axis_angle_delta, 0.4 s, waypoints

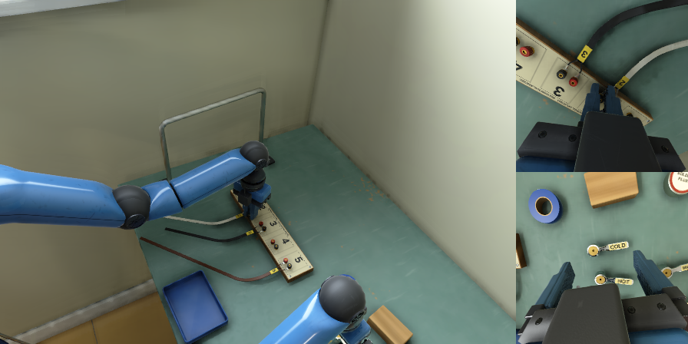R 597 -288 94, 29 -4 -96, -10 -100 1, 94. L 676 123 37, 0 0 -100, -28 96 0, 11. Camera 210 -399 888, 49 52 -70, 76 -64 5

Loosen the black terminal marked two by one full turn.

left position: 0.2 -0.3 0.0; rotation: 0.00 0.00 1.00 12.6; gripper: 0.0
